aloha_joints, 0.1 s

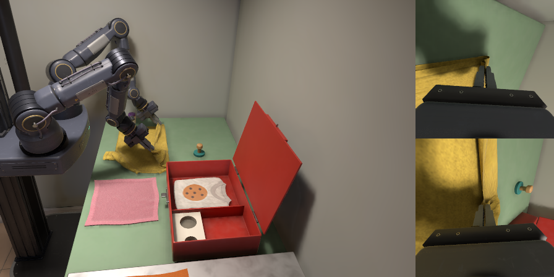R joints -24 73 11 113 -128 57 58, 449 29 42, 66 0 -75, 75 0 66, 3. L joints 26 52 2 118 0 -32 57, 492 292 35, 62 0 -79, 79 0 62, 3. Torso joints 577. Base. Camera 464 -1174 815, 18 84 -51, 98 -16 7
[0.460, 0.901, 0.039, 2.060, 0.005, -0.559, 0.994, 0.03, -0.423, 1.281, 0.199, 1.968, -2.240, 1.001, 1.008, 0.03, 0.577, 0.000, 0.000, 0.000]

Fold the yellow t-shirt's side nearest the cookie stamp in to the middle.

[0.464, 0.897, 0.040, 2.058, -0.002, -0.553, 0.996, 0.00, -0.421, 1.256, 0.201, 1.959, -2.211, 0.970, 0.971, 0.00, 0.577, 0.000, 0.000, 0.000]
